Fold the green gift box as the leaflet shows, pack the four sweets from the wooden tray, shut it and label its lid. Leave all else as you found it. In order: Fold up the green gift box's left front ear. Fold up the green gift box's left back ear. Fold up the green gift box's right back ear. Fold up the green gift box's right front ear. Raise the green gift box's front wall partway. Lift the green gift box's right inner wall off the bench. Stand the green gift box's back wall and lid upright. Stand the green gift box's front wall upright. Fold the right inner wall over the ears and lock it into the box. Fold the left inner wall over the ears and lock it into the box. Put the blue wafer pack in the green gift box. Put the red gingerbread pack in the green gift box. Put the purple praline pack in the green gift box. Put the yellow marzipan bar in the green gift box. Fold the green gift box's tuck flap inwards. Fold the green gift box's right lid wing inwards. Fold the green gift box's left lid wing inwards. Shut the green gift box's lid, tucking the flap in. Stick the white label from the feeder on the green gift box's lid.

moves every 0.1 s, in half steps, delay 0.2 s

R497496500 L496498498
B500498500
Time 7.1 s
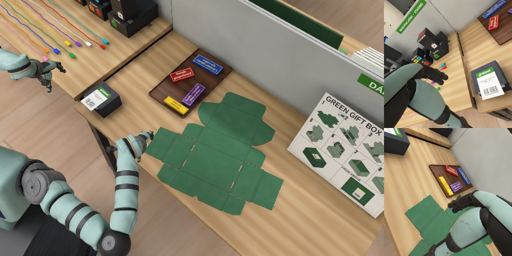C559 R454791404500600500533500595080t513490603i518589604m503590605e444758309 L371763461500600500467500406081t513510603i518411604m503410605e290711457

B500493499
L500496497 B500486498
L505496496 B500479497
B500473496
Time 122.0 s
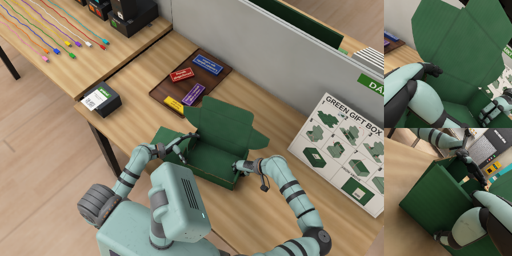C559 R544833398481598509411479541005t513523604i517541604m504541604e597790319 L500818415591512460459507409081t520524595i518397595m506394595e413839353

hold
Ri500497499
hold
R502514499t501511498
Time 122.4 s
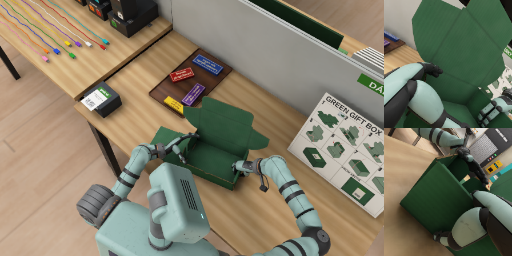C559 R544834398482598508411481542006t513522604i517540603m504541604e597791319 L499818415591512459459507409081t520524596i518397595m506394595e413839354

R502504499
R502502499t501510498
hold
hold
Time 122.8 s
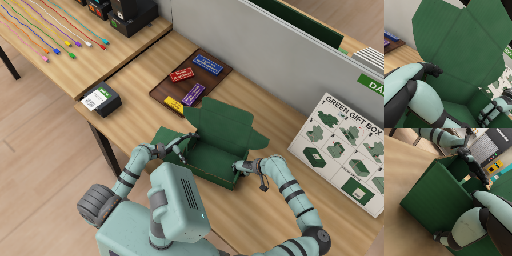C559 R544834398483598508411481541006t513522604i518541604m504541604e597790319 L500818415591512460459507409081t521524595i518397595m506394595e413839354

R502500499t500505499i500498499
R502496499t500501500i500501500m500501500
R500494500t500499500
R500492500t500499500i500502500m500502500
R497488500500500500500t500498500i500502500m500503500
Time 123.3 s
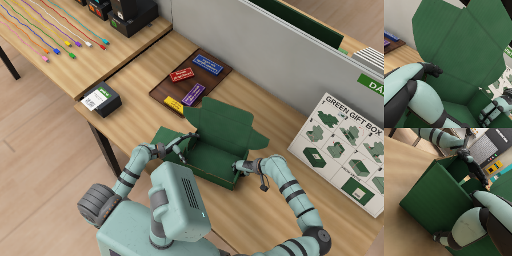C559 R544834398482598508411480541008t513521605i518542604m504542604e597790319 L500818415591512460459507409081t521525595i518397595m506395596e413839353

R497480500498500494500t500498500i500503500m500503500
R497462500495500491500t500495500i500512501m500512501
R499446498494500490500t500497500i500513501m500512501
R499438498495500488500t500499500m500510501
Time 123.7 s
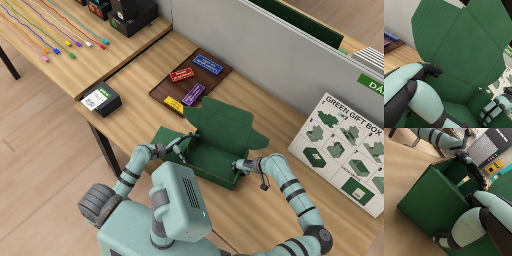C559 R544831398484598508411482542012t513519605i518544604m504545604e598788319 L500818415591512460459507409081t520525595i518397595m506395596e413839353

R502440499494500487500t500503500i500505500
R504452499491500484500t500504500i500502500m500502500
R506462498489500478500
R507472496488500474500
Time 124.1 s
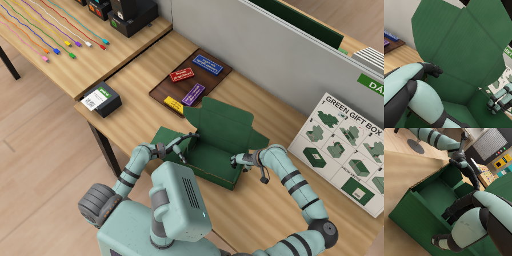C559 R545819398493600503410492542026t513517605i518556605m504556605e599778322 L500818415591512460459507409081t520525595i518397595m506395596e413839353

R509478495489500475500i500501500
R505486496493500485500
hold
hold
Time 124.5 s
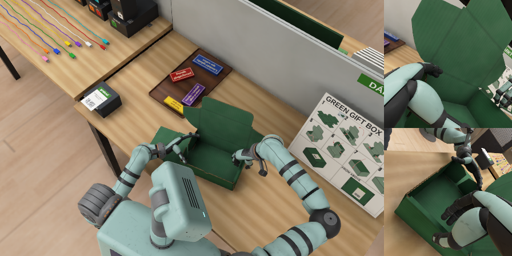C559 R547813397511599495410512542024t513520605i518557605m504557605e598768327 L500818415591512460459507409081t520524595i518397595m506395596e413839353

hold
R502506499499500496500
R505514496498500494500
R505518496
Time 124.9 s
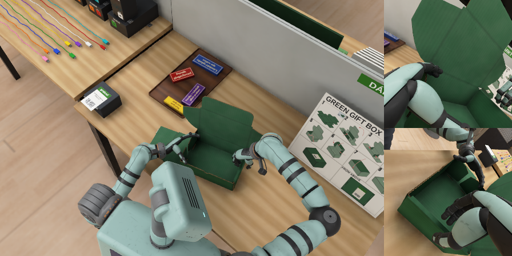C559 R548813396514599494411515542024t513521605i518558605m504557605e598767328 L500818415591512460459507409081t520524595i518397595m506395596e413839353

R503522497499500498500e498504501
R503528497e498508501
R507532496m500503503
Rm500505505
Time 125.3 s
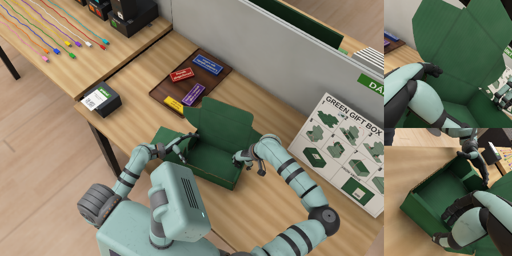C559 R547815396515599493411516542023t513521605i518558605m504555602e598767328 L499818415591512460459507409081t520524596i518397595m506395596e413839353

Rm500507507
Rm499508508
Rm499509509
Rm499510510
R512520495m499511510
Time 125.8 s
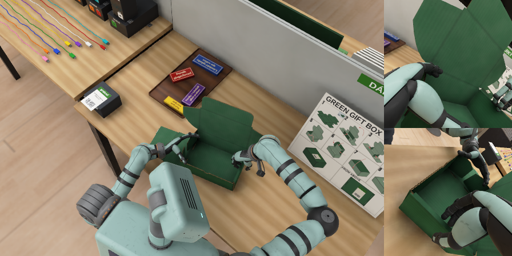C559 R547816396515599494411516542022t513521605i518558605m504553599e598768328 L499818415591512460459507409081t520524596i518397595m506395596e413839353

R512500495m499512510
R510480496m500514509 L503504500
R504480499500500503500m500513506 L503496500
R496484501504500510500m500508502 L500484500
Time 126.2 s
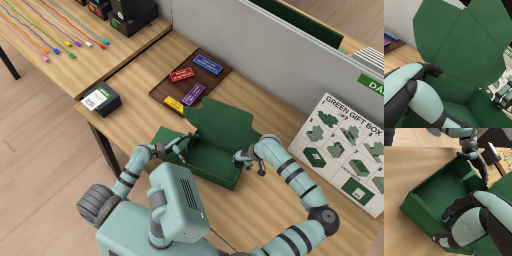C559 R548813396515599493411517542025t513521605i518558605m503558608e598766328 L500818415591512460459507409081t520524595i518397595m506395596e413839354

R493482501506500513500m500496497 L493474501
R493482498506500513500m500493496 L487466503
R493484498506500513500m500493496 L475464508502500499500t499501499
R494488500506500513500 L466468513
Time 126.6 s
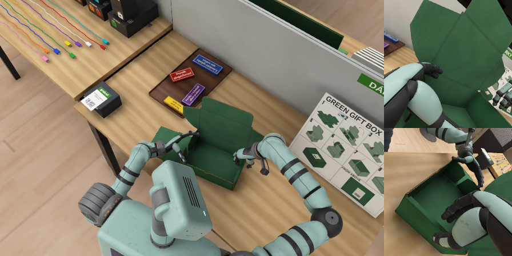C559 R547811397507600496410508542027t513521605i518558605m503563608e599766326 L499815416591512459459507409081t513525595i518397595m503395596e412838355

R497494500505500509500 L477482510
L490494504
hold
L500498497
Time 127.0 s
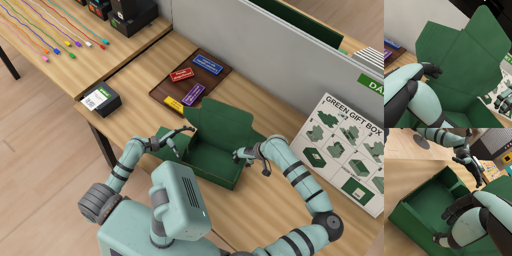C559 R546809397500600500409500542025t513521605i518558605m503558605e600768324 L494809418591512460459507409081t513526594i518397595m503395596e407836359

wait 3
R499498496 L499500496
hold
L500498497
hold
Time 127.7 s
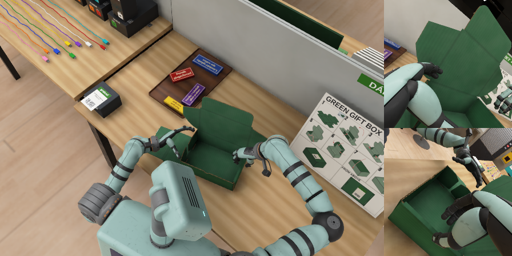C559 R546809397500600500409500542025t513521605i518558605m503558605e600768324 L494810418591512460459507409081t513526594i518397595m503395596e407836358

hold
Lt500499500m500501500
Lt500497503i498503503m500513503
Lt500492506i496509506m500547497
Lt499488508i495513508m501560480
Lt500488506i497512506m502550467
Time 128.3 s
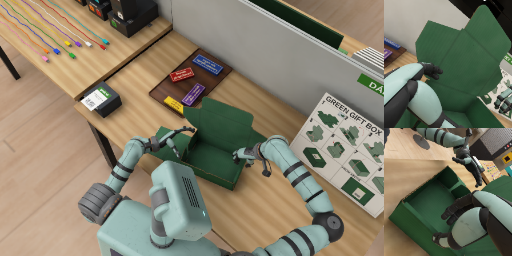C559 R546809397500600500409500542025t513521605i518558605m503558605e600768324 L494810418591512460459507409081t513524596i517398596m503403598e407836358

hold
hold
Lm500502494
Lm500501495
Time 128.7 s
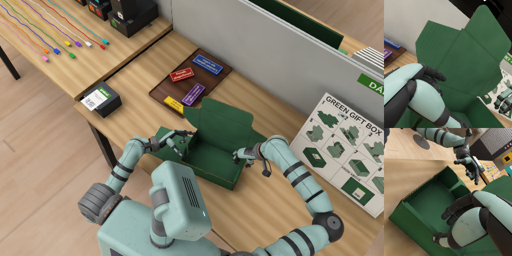C559 R546809397500600500409500542025t513521605i518558605m503558605e600768324 L494810418591512460459507409062t513511603i513411604m505462567e407836358

hold
hold
R488500505500516500500t500499500i500502500m500501500 L488498505513508502500t500496501i500504501e497496515
R479504510500530500500t500493500i500507500m500507500 L476498512525518505500t500490500i500511498e491488532
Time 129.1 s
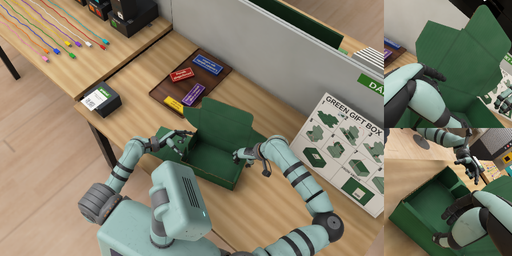C559 R546809397500600500409500542025t513521605i518558605m503558605e600768324 L494810418591512460459507409061t513511603i513411604m505463562e407836358

R476504512500534500500t500488500i500512500m500512500 L471498515531520505500t500486495i500517489
R474504512500536500500t500489500m500511500 L471500515532520507500t500485488i500514487
R475504511500536500500 L472500514531520505500t500488492i499506496
R478504511500534500500 L474498512531520505500t500489498i500508500m500500499
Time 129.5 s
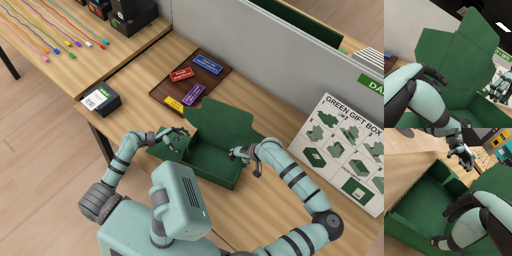C559 R542811399500600499420500561041t513513605i518566605m503566606e600767324 L489810421585523452448522418041t513499602i513427598m505463562e405834363

R475506511500534500500i500501500 L472498514529520506500t500500497i500501497m500500501
R475510511502536499500 L472498514529520506500t500499498i501501499m501500500
R474514512502536499500 L474498512531520505500t500492497i501507498m500500498
R474522512501534502500 L474498512532520507500t500502497i500498498m500500501
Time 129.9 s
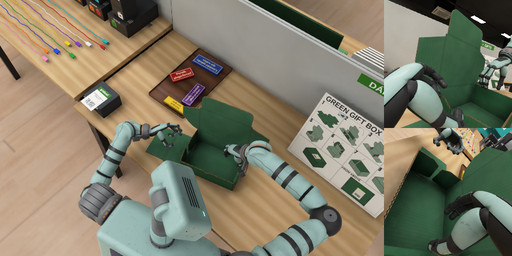C559 R537812402500600499439501580049t513508605i518570605m503571605e598765327 L482811424575538447435536433029t513489595i513433593m505463562e402830371

R472544514501534502500 L474500512531520508500t500498499i500503497m499500500
R473564515500532500500 L475500511529520506500t499504498i499496499m500500501
R476576515500526500500 L475502511529520506500t499503499i499496500
R479580510500520500500 L475504511531520508500
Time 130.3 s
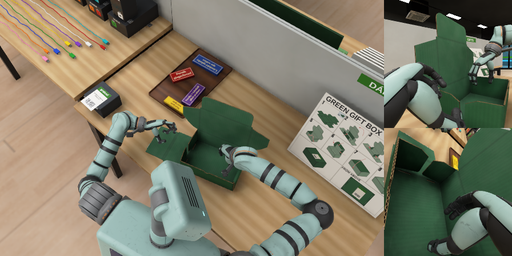C559 R531821406500600500462500593050t513508605i518570605m503571605e595768333 L476812427565554447424546454026t513488592i513435591m505463562e400825379

R488562505502512499500 L477508510531520505500
R496542498 L478512508531520505500t500501500
R502520496 L478514508531520508500e506486522
L480520507531520508500
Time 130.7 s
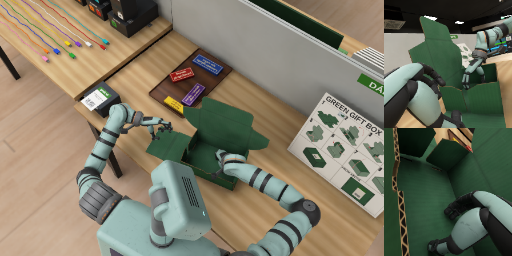C559 R527835408500600500474500597049t513508605i518570605m503570605e589779337 L470815430555568452417551478031t512490591i513430592m505463562e398820385

R502516496498500501500 L481526509529520506500
L482528510529520506500
L481528509531520508500
Rm501501501 L482528507531520508500
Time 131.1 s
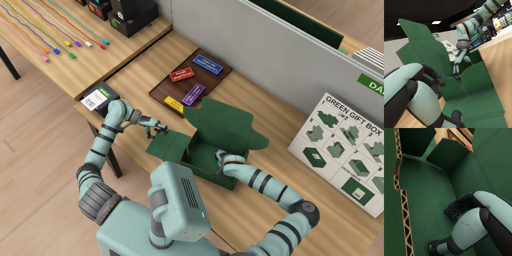C559 R527836408500600500474500597049t513508604i518570605m503570605e589780337 L464822432543582463413549506032t512491591i513430592m505463562e399817389

Ri500501501 L482528507531520505500
L481530506529520506500
L483536504526518506500
L485542505524516506500
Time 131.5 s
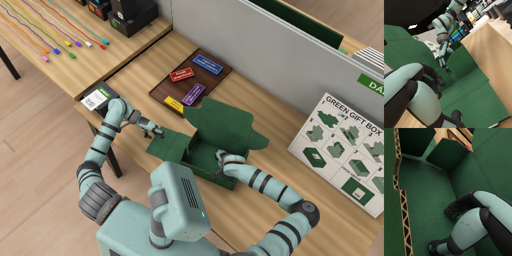C559 R527835408500600500474500597049t513508604i518570605m503570605e589780337 L460828434536590476413542527032t512491591i513430592m505463562e399817390

Rt500499500 L493538504e516514494
L498528501504502502500
hold
Rm500501501 L502506499
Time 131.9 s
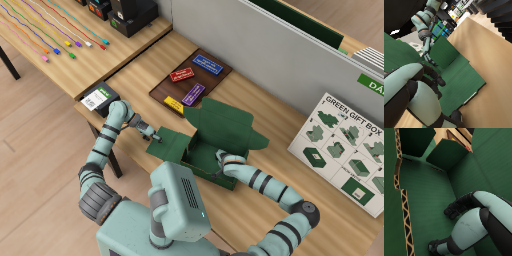C559 R527835408500600501474499597049t512508604i518570606m504571605e589780337 L458837436531594485415535540031t513490591i513430592m505463562e401819388

Ri500501500
Rt501499501m500500501
Lt501502500
L510502496
L519500494
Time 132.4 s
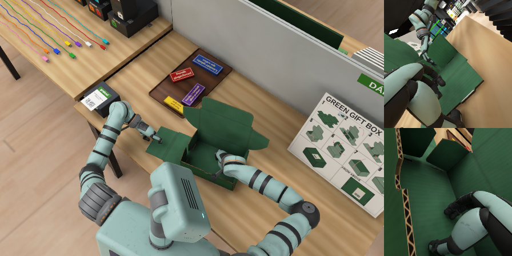C559 R527835408500600501474499597049t512509604i518570606m504571605e589781337 L457837436530594486415533541031t512490591i513430592m505463562e401819388

Rt501498500 L522500492
L521500490
L515496493
Ri500502500 L510490494
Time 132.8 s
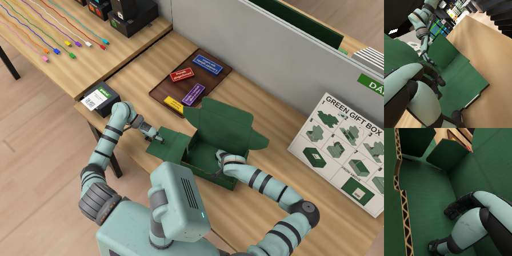C559 R527835408500600500474500597049t512508605i518570606m503570605e589780337 L461837434530594486415533541034t513493591i513430592m505463562e402820388

Ri500503499 L510478494
L513470491t500497499
Rt502500500m500502501 L516466491496500495500t500496499
Ri501500500m501503501 L518464490495502491500t499495499
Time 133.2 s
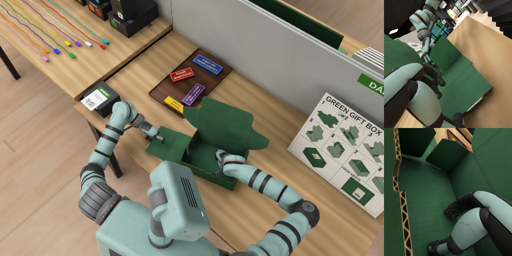C559 R527835408500600500474500597051t512506604i517571605m503569605e589780337 L462834434530594486415534540036t514495592i513430592m505463562e402819389

Rm501504501 L521462490495502491500t499494498
Rt503504501i500498501m501505502 L522462489495500491500t499494498
Rt504505500m501506502 L528468486494500490500t498493498e514508501
L529474485494500490500
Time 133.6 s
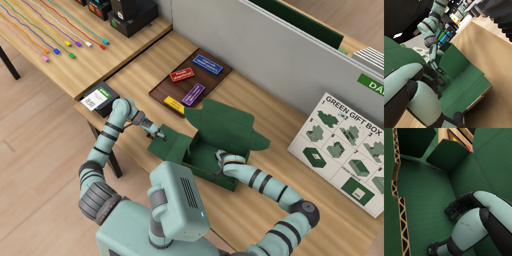C559 R527836408501600500474500597053t511504604i518572605m503568604e589780337 L464827433534592483417538540034t514493591i513430592m505463562e401817390

Rt502504500i500497500m500502501 L532482485494500490500
Rt502508500i500494500m500499500 L532488485494500490500
Rt501510500i500492500m500498500 L532496485
Rt501509500i500493500m500499500 L522494489t499501500
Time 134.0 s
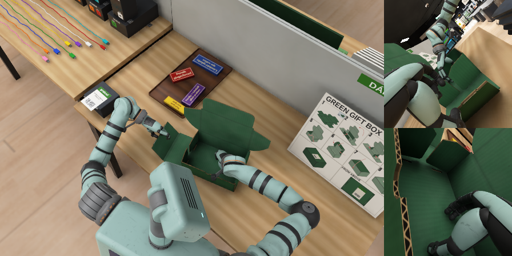C559 R527836408500600501474499597052t512506604i517572605m504569605e589781337 L469821430540589481419545539029t513488590i513430592m505463562e403818391

Rt501507500i500495500 L490500504501500502500
Rt501505500i500496500m500501500 L460512518504500507500t500502500
Rt501503500i500497500 L447528525505500512500t500502500
Rt501502500 L452538523506500513500t501502500e486492499
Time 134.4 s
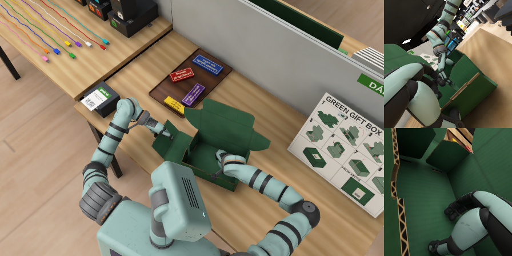C559 R527836408500600500474499597049t512508604i517571605m503568605e589781337 L470822430541589480420545539029t512488590i513430592m505463562e404819391

Ri501498500 L471540515506500513500t501502500e499502496
Rt501501500 L488538505506500510500e506508495
Rm500502500 L496522501
Rt501500501m500502501 L500506500
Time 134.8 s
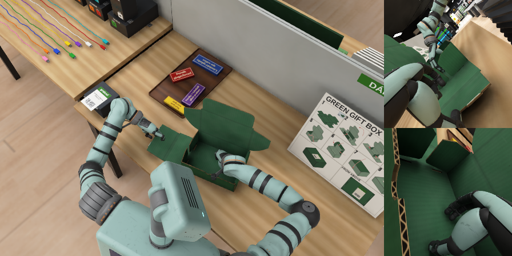C559 R527836408500600500474500597049t512508604i517571605m503569605e589780337 L461830434533593484416536540031t512490591i513430592m505463562e401817390

hold
hold
Ri500499500
hold
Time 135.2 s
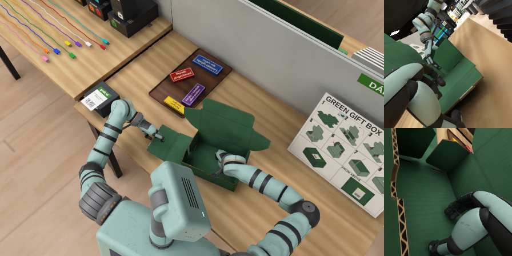C559 R527836408500600500474500597049t512508604i517571605m504569605e589780337 L460833434531594485416535541031t513490591i513430592m505463562e401818389

L503496500
hold
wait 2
L506510495
L512520490
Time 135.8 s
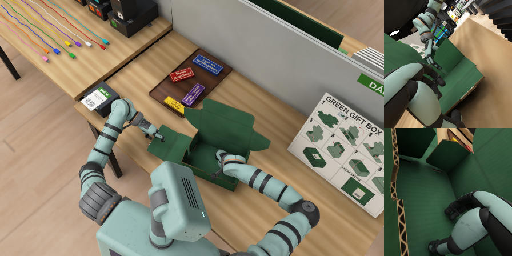C559 R527835408500600500474500597049t512508604i517571605m503569605e589780337 L461832435531594485416535541031t513490591i513430592m505463562e401818390

L528510484496500495500
L540494479494500487500
L531476484491500481500
L516458491490500479500
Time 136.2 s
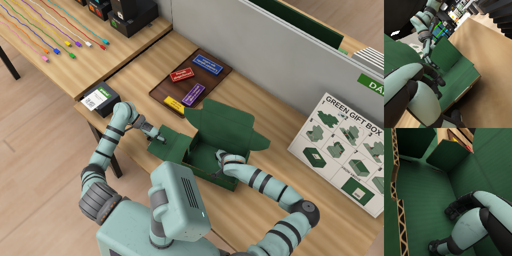C559 R527835408500600500474500597049t512508604i517571605m503569605e589780337 L464835433533593484416536540031t513490591i513430592m505463562e403820388

L521438490489500478500e511498506
L532420485488500476500e515500508
L547424478490500479500e522504507
L560438469495500488500e532506507
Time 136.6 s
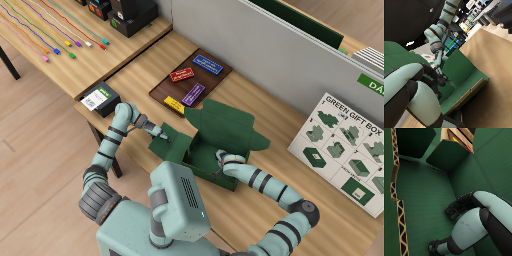C559 R527835408500600500474500597049t512508604i517571605m503569605e589780337 L469826430546586478423551537032t513491591i513430592m505463562e405821388

L571448465502500506500e534498515
L575456464510500523500e535484531
L576468463514500528500t500499500e537480534
L578480462512500524500e545484530
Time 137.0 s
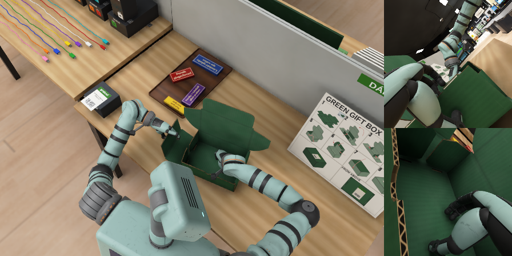C559 R527835408500600500474500597049t512508604i517571605m503569605e589780337 L484811423549584476425555536033t513492591i513430592m505462563e412820392

L578496462509500519500e550490521
L571506465506500516500t500496499m500502499e549498511
L547508478504500507500m500502499
L519502491
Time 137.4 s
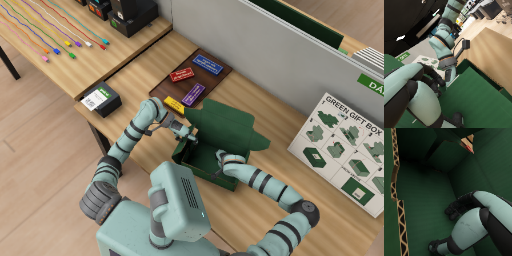C559 R527835408500600500474500597049t512508605i517571605m503569605e589780337 L497807416534592483417538540035t513493591i513430592m505462564e419817397

L477492510t500499500
L440486528
L418492539500500500500t500501500
L410502543e439486497
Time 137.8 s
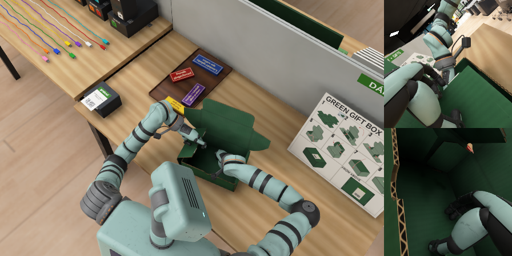C559 R527835408500600500474500597049t512509605i517572605m504569605e588780337 L501808415531594485415534541030t513489591i513430592m505464563e422816398

L412512545t500502500e447490491
L419516541e450490491
L428506536e455484497
L435492532e460476503
